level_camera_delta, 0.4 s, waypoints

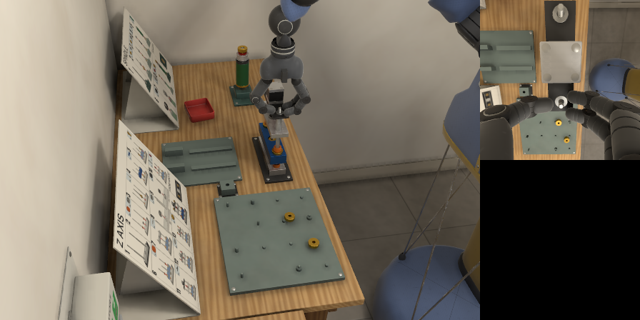R 107 767 1118, 0 100 0, 100 0 9, 20, tips 0 -22 159, 15 21 160, -15 20 160. Base. Camera 976, 0 64 77, 100 0 0

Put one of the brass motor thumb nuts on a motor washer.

R500472500500500500501t500500500i500500500m500500500 B500500500
